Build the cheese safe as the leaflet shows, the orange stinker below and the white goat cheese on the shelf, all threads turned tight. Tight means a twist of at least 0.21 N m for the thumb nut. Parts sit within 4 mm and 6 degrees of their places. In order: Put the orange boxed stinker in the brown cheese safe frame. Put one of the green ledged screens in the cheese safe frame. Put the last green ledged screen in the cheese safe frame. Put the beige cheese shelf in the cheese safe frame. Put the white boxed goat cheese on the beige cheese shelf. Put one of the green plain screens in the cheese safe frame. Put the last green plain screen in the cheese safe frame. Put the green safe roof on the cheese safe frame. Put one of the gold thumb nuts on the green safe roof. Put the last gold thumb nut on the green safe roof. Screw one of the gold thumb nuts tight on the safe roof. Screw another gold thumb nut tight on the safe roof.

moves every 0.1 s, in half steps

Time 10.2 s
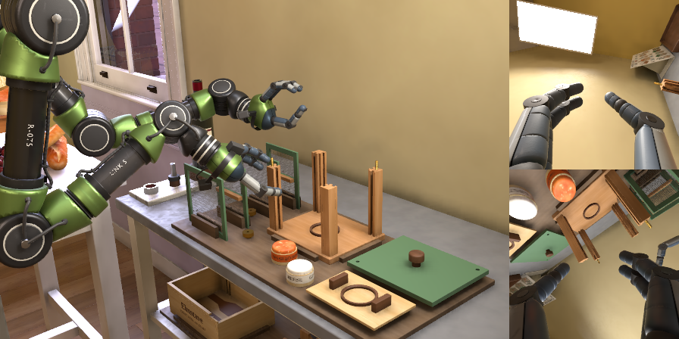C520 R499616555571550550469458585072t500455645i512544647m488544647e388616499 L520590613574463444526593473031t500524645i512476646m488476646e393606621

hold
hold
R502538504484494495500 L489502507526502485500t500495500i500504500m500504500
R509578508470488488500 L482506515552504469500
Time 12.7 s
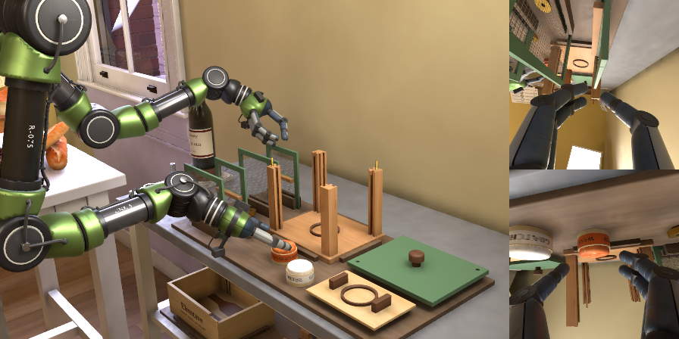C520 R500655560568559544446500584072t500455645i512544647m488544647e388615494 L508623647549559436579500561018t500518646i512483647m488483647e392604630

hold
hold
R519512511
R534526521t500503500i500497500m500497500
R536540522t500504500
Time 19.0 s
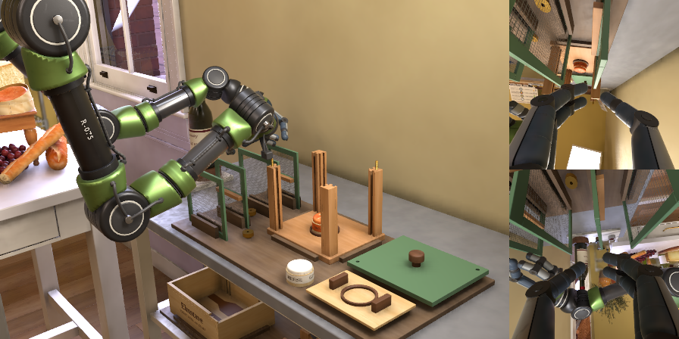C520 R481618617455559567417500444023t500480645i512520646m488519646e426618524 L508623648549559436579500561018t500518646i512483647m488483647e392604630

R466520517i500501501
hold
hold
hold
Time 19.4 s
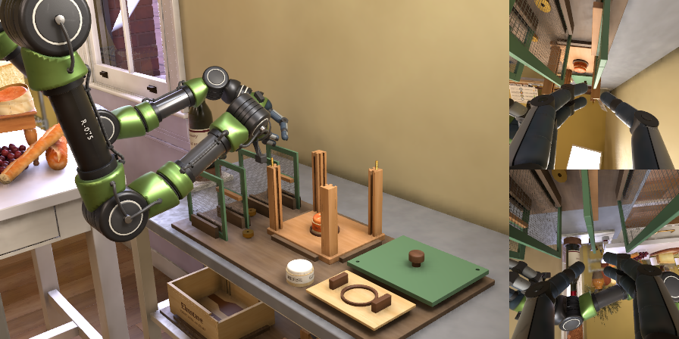C520 R477621619451559564421500439026t500478645i512521647m488521647e425618525 L508623647549559436579500561018t500518646i512483647m488483647e392604630

R496510500t500504500i500496500m500496500
R496522500t500503499i500497499m500497499
R494534499t500511496i500491497m500491497
R495540497t500502499i500498499m500498499
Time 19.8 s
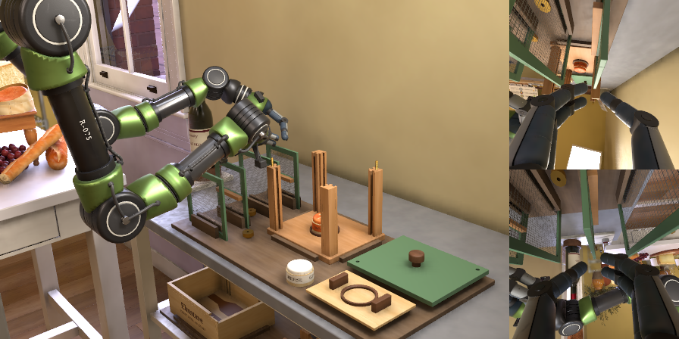C520 R477625619451559564421500439015t500484643i512516645m488515645e424618524 L508623648549559436579500561018t500518646i512483647m488483647e392604630

R497546498t500507498i500494499m500494499
R497546498t500498503i500501502m500500502
R498538499t500500502i500498501m500498501
R498522499t500500502i500498501m500498501
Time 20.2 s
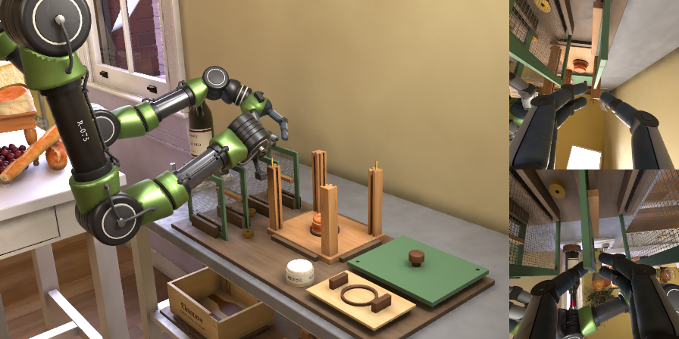C520 R477632619451559564421500439013t500484645i512515646m488514646e422619523 L508623648549559436579500561018t500518646i512483647m488483647e392604630

Rt500504500i500496500m500496500
Rt500505500i500496500m500496500
Rt500505500i500496500m500495500
Rt500504500i500496500m500496500
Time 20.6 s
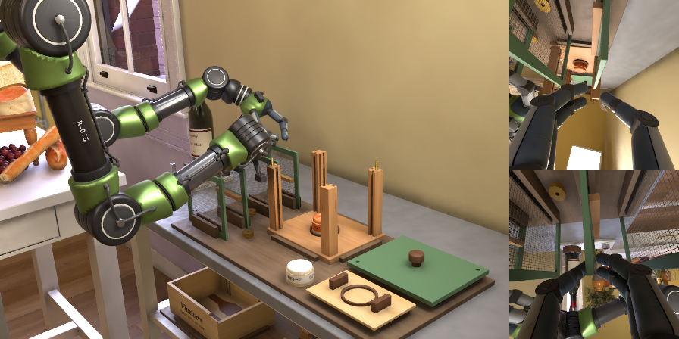C520 R477632619451559564420500439004t500489646i512510646m488510647e422619522 L508623648549559436579500561018t500518646i512483647m488483647e392604630

Rt500499500i500496500m500501500
Rt500499500i500496500m500501500
R498486499i500495500
R498460499t500511496i500495498m500492497
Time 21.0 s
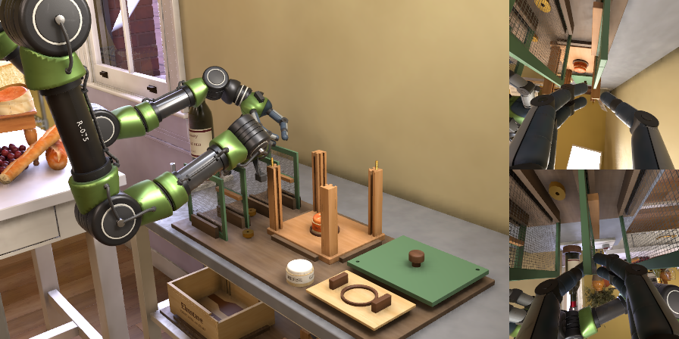C520 R477632619451559564420500439004t500488646i512507647m488510647e422619522 L508623648549559436579500561018t500518646i512483647m488483647e392604630

R498430499t500520490i500488494m500484493
R498406499t500527485i500483490m500479490
R498386499t500524486i500482490
R498364499i500481490
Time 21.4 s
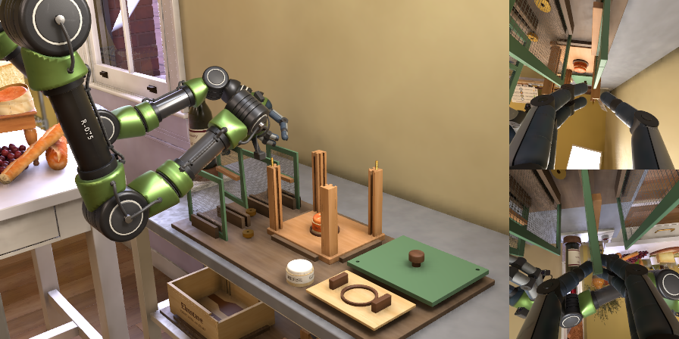C520 R477616619451559564420500440000t500492644i512507646m488508646e425618525 L508623648549559436579500561018t500518646i512483647m488483647e392604630

R500352496
R505344491500504500500
R520348482500514500500
R538356469502526501500
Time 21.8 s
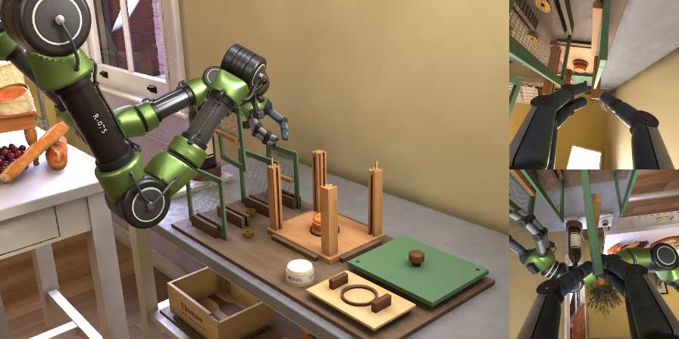C520 R479591618454559566418500443000t500492644i512507646m488508646e435615532 L508623648549559436579500561018t500518646i512483647m488483647e392604630

R558376451501540503500
R574404437501550503500
R585434430501558503500
R591462427501562503500
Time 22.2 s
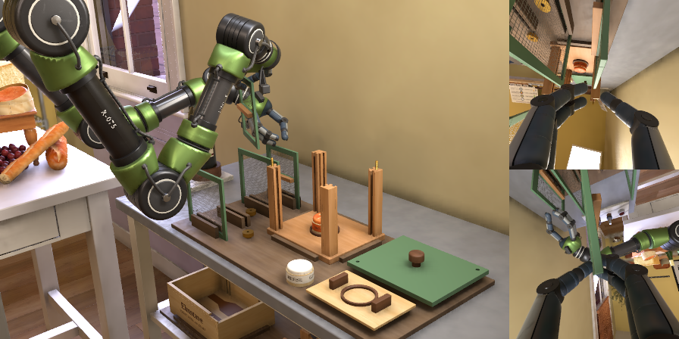C520 R492576608474558577405499469000t500492644i512507646m488508646e443611534 L508623647549559436579500561018t500518646i512483647m488483647e392604630

R594482426501564503500
R595496425499564502500
R595504425499566502500
R594510426499566502500
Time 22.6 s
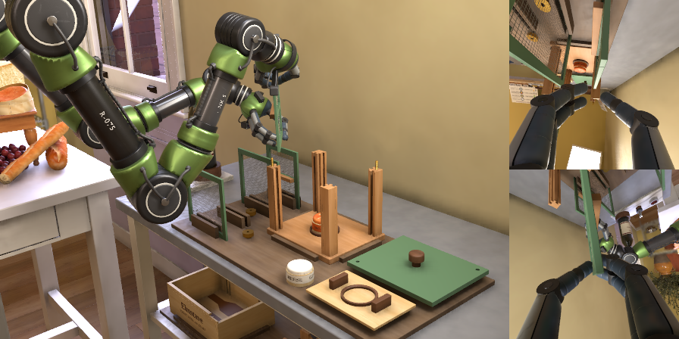C520 R509575596502558582400497505000t500492644i512507646m488508646e444612530 L508623647549559436579500561018t500518646i512483647m488483647e392604630

R594512426499566502500
R594514426499566502500t500522488i500481489m500480490
R596514427500566500500
R595514429500566500500
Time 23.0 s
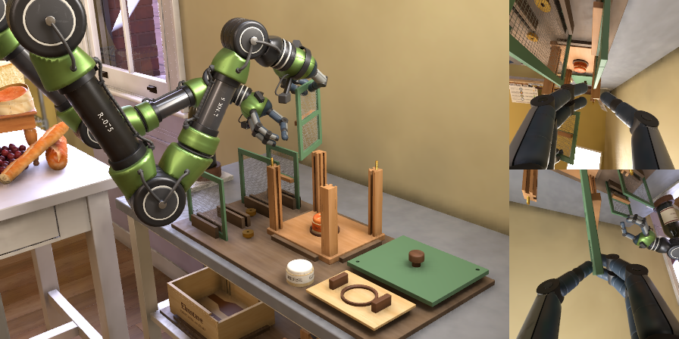C520 R526577584531558575409496541000t500492644i512507646m488508646e444612528 L508623647549559436579500561018t500518646i512483647m488483647e392604630

R594514431499564502500
R594516431499564502500
R583526441499556502500
R560542455497542501500
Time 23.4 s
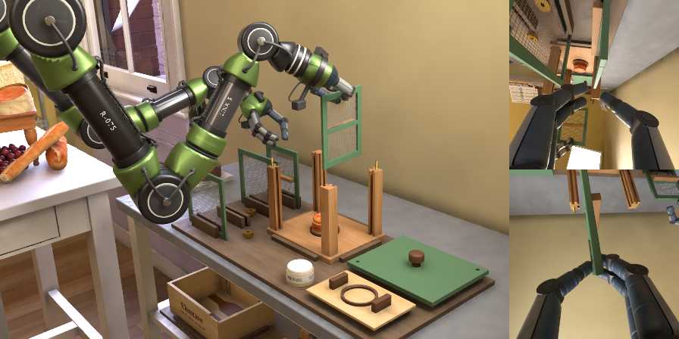C520 R542580573554558561428494569000t500492644i512507646m488508646e446611529 L508623647549559436579500561018t500518646i512483647m488483647e392604630

R535544474498526499500
R515536488
R502520497
R498508499
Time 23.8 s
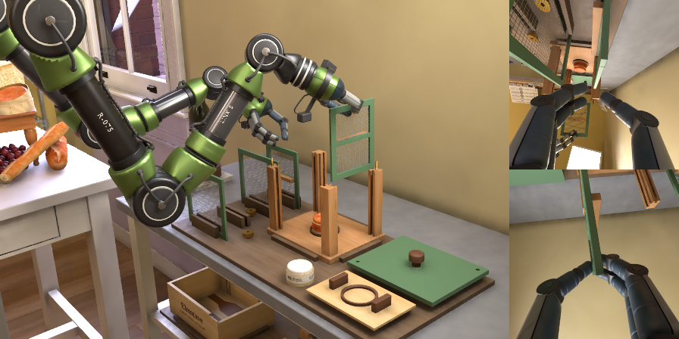C520 R545586570559559556434495575000t500492644i512507646m488508646e444612528 L508623647549559436579500561018t500518646i512483647m488483647e392604630

hold
hold
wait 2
R499502502502500501500
R502504501502498501500
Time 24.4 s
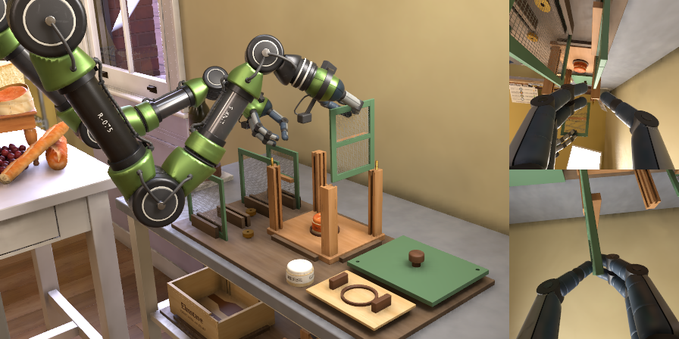C520 R545586571559559556434495575000t500492644i512507646m488508646e443613528 L508623647549559436579500561018t500518646i512483647m488483647e392604630

R502508501502496501500
R500508500502496501500
R498510499
R497510501t500521489i500480489m500479489
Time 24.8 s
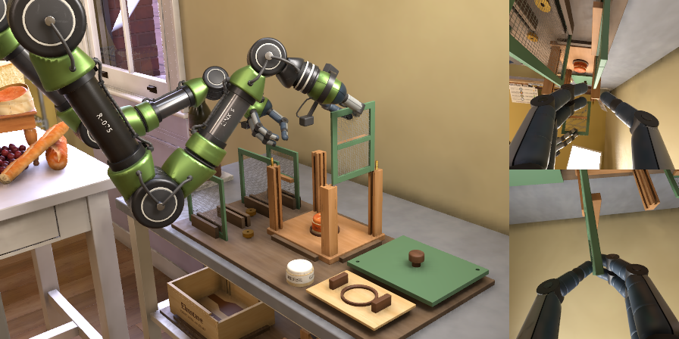C520 R546588571557558557433494574000t500492644i512507646m488508646e443613527 L508623647549559436579500561018t500518646i512483647m488483647e392604630

R497508501
R497508501
R498508499
R498508499
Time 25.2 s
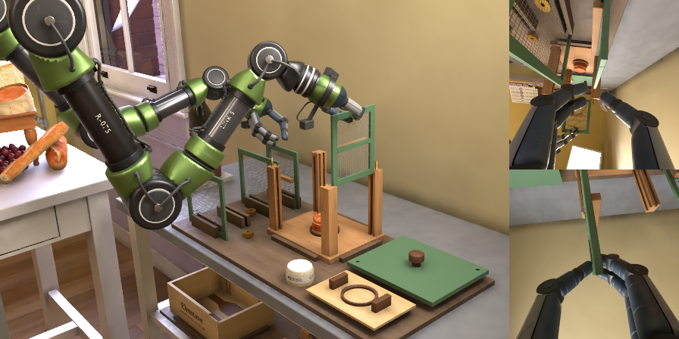C520 R546590571557558558433493574000t500492644i512507646m488508646e442613527 L508623647549559436579500561018t500518646i512483647m488483647e392604630

hold
hold
hold
R496536500 L501520498
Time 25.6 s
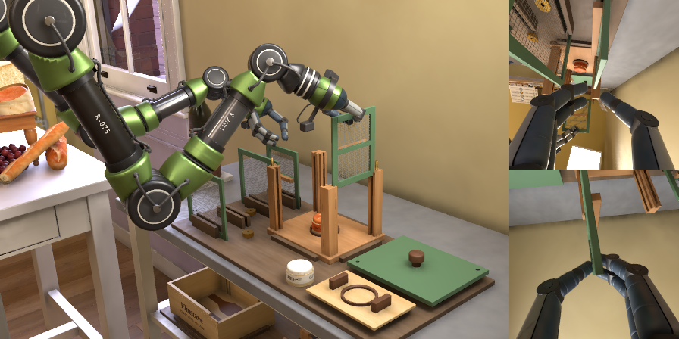C520 R546591571557558558433493574000t500492644i512507646m488508646e442613527 L508623647549559436579500561018t500518646i512483647m488483647e392604630

R496572500 L503538499
R496604500 L503548499
R496612500 L500544500t500496500i500505500m500505500
R497614498 L498530499t500495500i500506500m500506500
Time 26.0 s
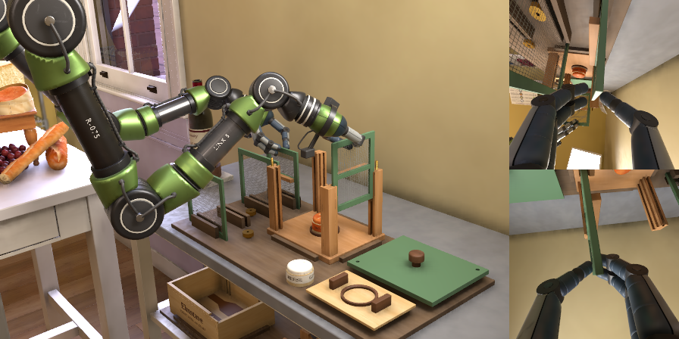C520 R546607571557558558433493574000t500492644i512507646m488508646e434616524 L509631647549559436580500561015t500516646i512484647m488484647e392604630

R497614498 Lt500495500
R497608498 Lt500495500i500506500m500506500
R494598499 Lt500495500i500506500m500506500
R496570500 Lt500495500i500506500m500506500
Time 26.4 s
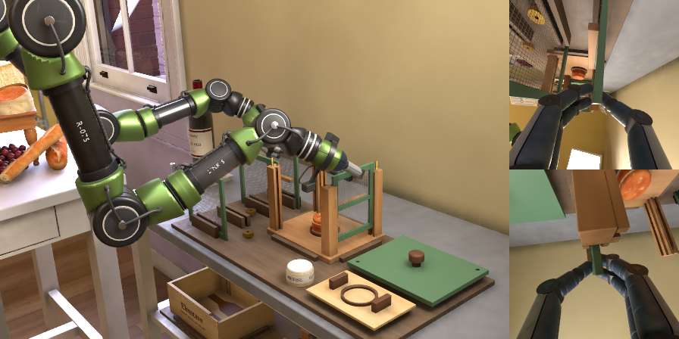C520 R546625571557558558433493574000t500492644i512507646m488508646e426618521 L509632647549559436579500561003t500511646i512491647m488490647e392604630

R496542500t500516492i500485492m500484492 Lt500499499i500503499m500502499
R497518501t500505498i500495498m500494498 Lt500490495i500507496m500508496
Rt500499500i500501500m500501500 L498500499t500481489i500514492m500515492
Rt500498500i500502500m500502500 Lt500475485i500519490m500520489
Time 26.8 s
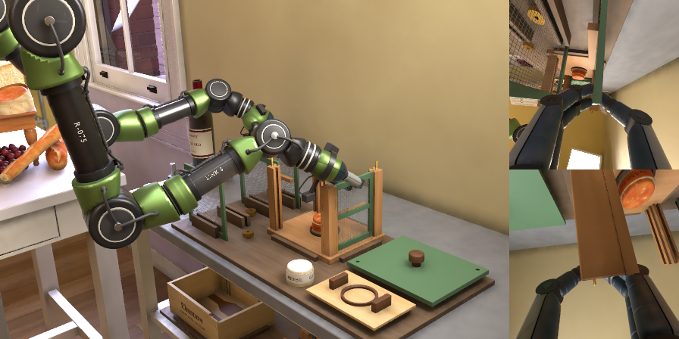C520 R545629571557558558433493574002t500490645i512508646m488510647e425618520 L509632647549559436579500561000t500509644i512493646m488492646e392604630

Rt500497500i500503500m500503500 Li500518491
Rt500497500i500503500m500504500 Lt500477487
R498500499t500497500i500503500
Ri500504500
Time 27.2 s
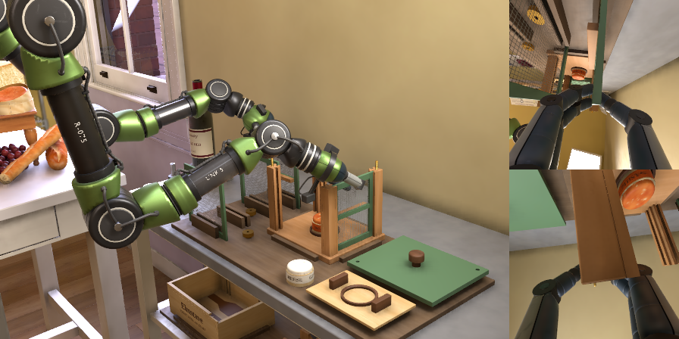C520 R545629571557558558433493574009t500486645i512511646m488513647e424618520 L509632647549559436580500561000t500509644i512493646m488492646e392604630

Rt500498500
R495478497t500492501i500509500m500508500 L496484500
R490444494t500483501i500517501m500516500 L496458500
R477414476t500476501i500524501m500523500 L498426499501498498500
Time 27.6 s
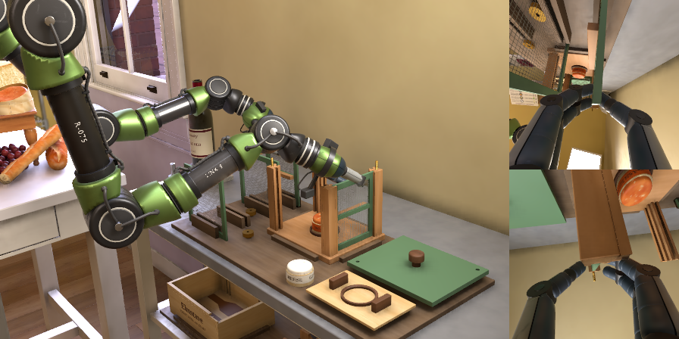C520 R545624570557558557433494574030t500476646i512523647m488523647e425618520 L509629647549559436579500561000t500509644i512493646m488492646e392604630

R454402453499500502500t500473500i500528500m500527500 L498398496500496500500
R440420421493502507500t500479500i500522500m500522500 L499378486500486500500
R438452394488502512500 L501362472498472499500
R455496379482504517500 L501366456497456501500
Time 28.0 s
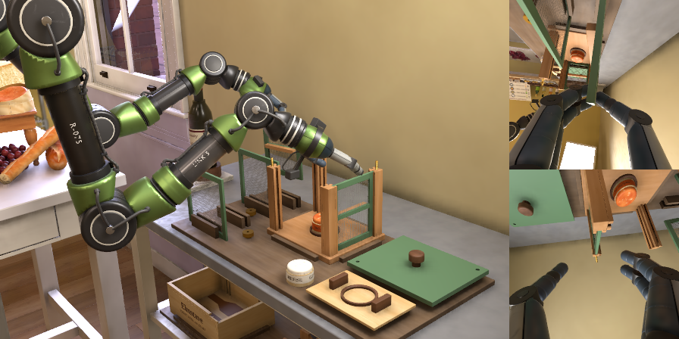C520 R536613557556563554434494575078t500452646i512547647m488547647e422619518 L509609645555559441573500568000t500509644i512493646m488492646e393604629

R476540375479504520500 L504380444497444501500
R496574380478504521500 L505400438497438501500
R508594388475504522500 L509418435498434499500
R514602393475504522500 L509432435498432499500
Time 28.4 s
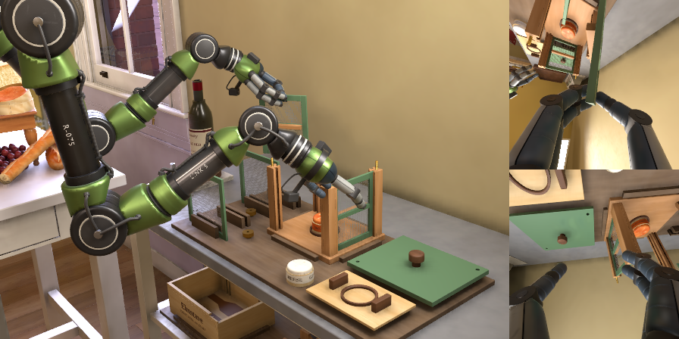C520 R535625537548576544436496577080t500451646i512548647m488548647e420619515 L511593635572559463545502589000t500509644i512493646m488492646e393606620

R514604396475504522500 L509440435498432499500
R516604397478506521500 L508444437496432500500
R516604397476506520500 L508446437496432500500
R513596410479504520500 L509450435497430501500
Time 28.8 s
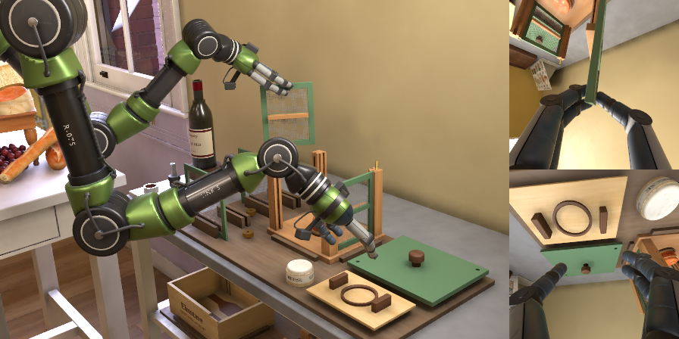C520 R539643520539586533438498579080t500451646i512548647m488548647e422619514 L513584626581558491508504600000t500509644i512493646m488492646e398605609

R508578432483504513500 L509450435497430501500
R504552458490502508500 L509452435499432502500
R500526481493502503500 L509452435499432502500
R497508493 L508472437499434502500
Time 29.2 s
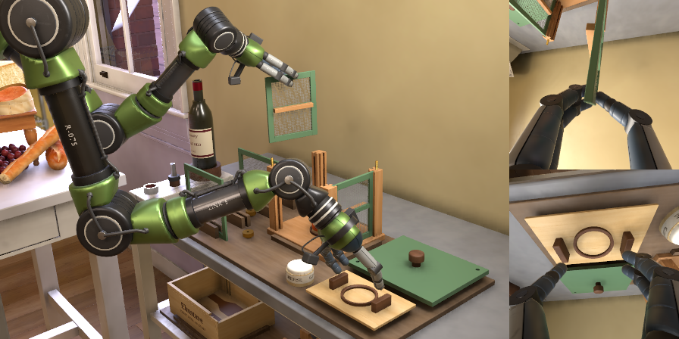C520 R540652513535590527439500579080t500451646i512548647m488548647e425619514 L515576616578559523469505595000t500508644i512493646m488492646e408597597

L508504441498438499500
L504538455498452499500
L501556475500472500500
L498552492
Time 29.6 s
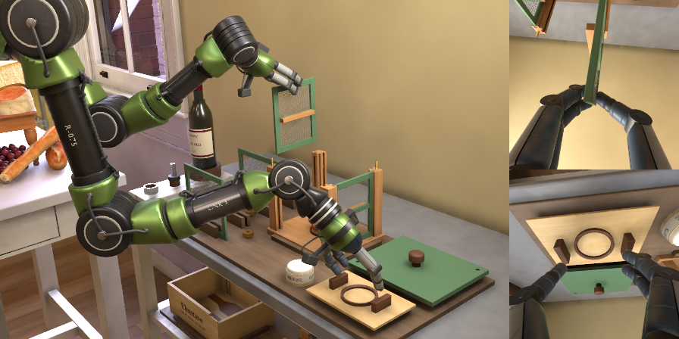C520 R540652513535590526439500579080t500451646i512548647m488548647e424619514 L517582609570558541446505584000t500508644i512493646m488492646e413591589

L497536498
L496520500
hold
hold
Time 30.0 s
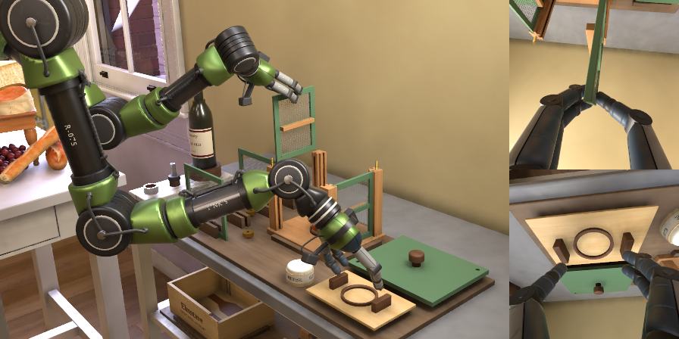C520 R539652513535590526439500580080t500451646i512548647m488548647e424619514 L516586609569559542445505584000t500508644i512493646m488492646e412592589

hold
hold
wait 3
L496498502
R498496503 L496496502
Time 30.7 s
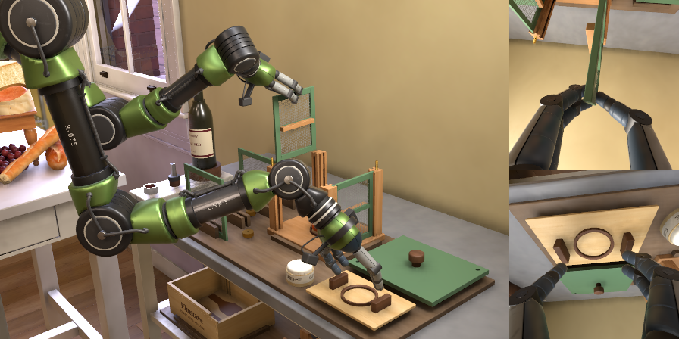C520 R540652513535590526439500580080t500451646i512548647m488548647e424619514 L516586609569559542446505584000t500508644i512493646m488492646e412592589

hold
hold
R497498501 L496498502
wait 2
Rt500491500i500509500m500509500 L497500501t500478488i500519490m500520489
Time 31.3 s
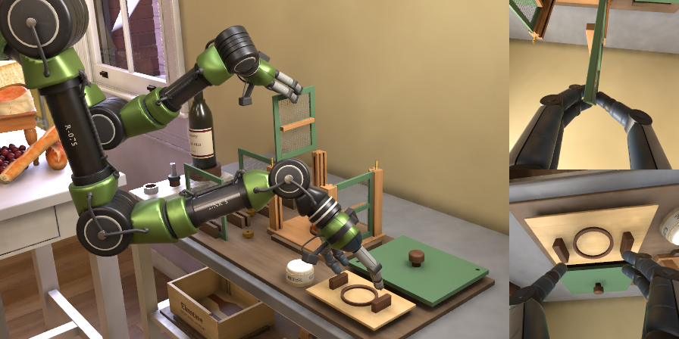C520 R540652513535590526439500580081t500451646i512548647m488549647e424619514 L516586609569559542446505584000t500508644i512493646m488492646e412592589

Rt500488500i500512500m500511500 L496504502499504502500
L496508502498506503500
Ri500505499 L496510502
L497510501
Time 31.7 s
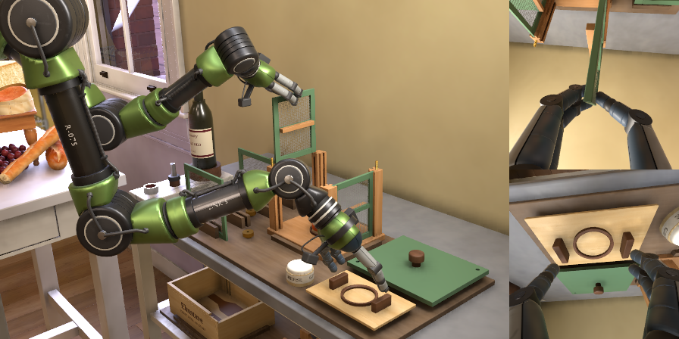C520 R540652513535590526439500580103t500439646i512559647m488559647e424619514 L516587609570560539448505585000t500509644i512493646m488492646e412592589

L497510501
L497510501
L497510501
L496510500
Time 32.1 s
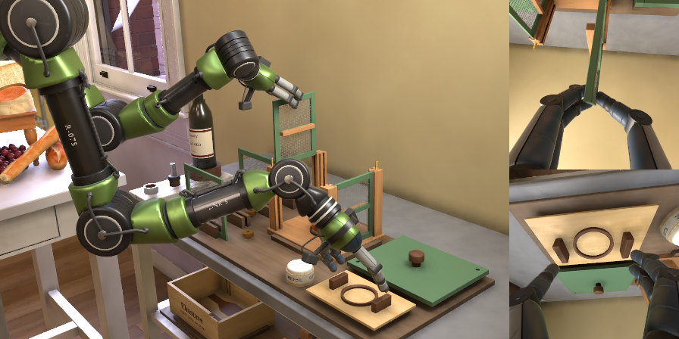C520 R540652513535590526439500580103t500439646i512560646m488559647e424619514 L517589609570560539448505585000t500509644i512493646m488492646e411593590

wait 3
L496498502
hold
Rt500495499i500505500m500505499 L496504502
Rt500487500i500513501m500514500 L497534501
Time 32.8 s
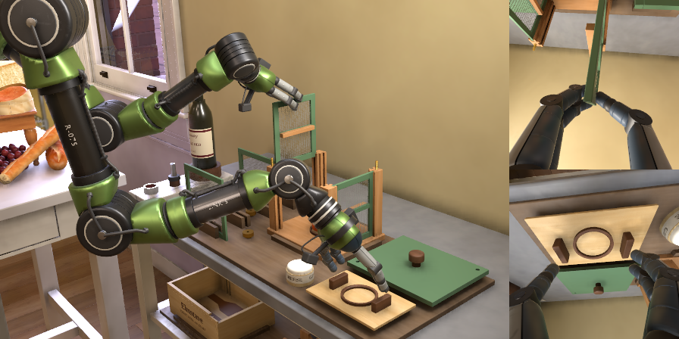C520 R540652513535590526439500580105t500438646i512560646m488560647e424619514 L516590609570560539448505585000t500509644i512493646m488492646e411594590

Rt500489501i500510501m500510501 L497570501
R497500501t500491500i500509500m500509500 L496600500
Rm500504500 L496610500
L496614500
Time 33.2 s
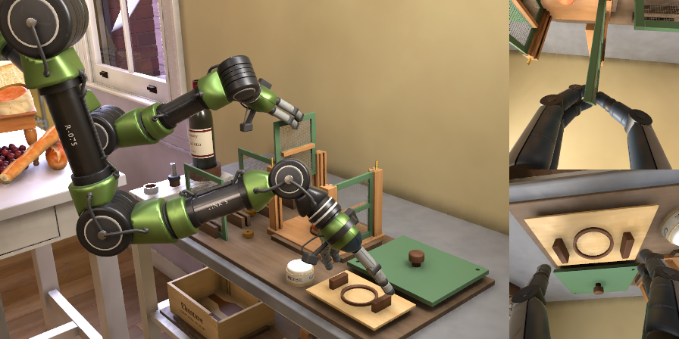C520 R540652513535590526439500580126t500426646i512573647m488573647e424619514 L517604609569560539448505585000t500509644i512493646m488492646e407597591

R497500501 L496612500
L496608500
R497502501 L495598501
L495570501
